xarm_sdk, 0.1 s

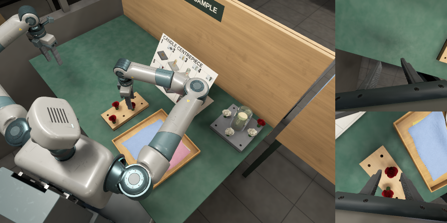R 484 30 101, 0 -1 -100, -94 -34 1, 60. L 487 473 238, 0 0 -100, 0 -100 0, 61. Base. Camera -76 -408 1078, 50 20 -84, 39 -92 1
right.set_servo_cartesian([484.1, 30.5, 101.2, 179.7, -0.3, -70.2])
right.set_gripper_position(395)
left.set_servo_cartesian([487.3, 472.5, 238.1, -180.0, 0.0, 0.1])
left.set_gripper_position(406)
base.move(0.0, 0.0, 0.0)

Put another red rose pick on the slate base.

right.set_servo_cartesian([484.1, 30.9, 98.6, 179.7, -0.3, -70.2])
left.set_servo_cartesian([487.4, 472.7, 238.0, -179.9, 0.0, 0.1])
base.move(0.1, 0.0, 0.0)
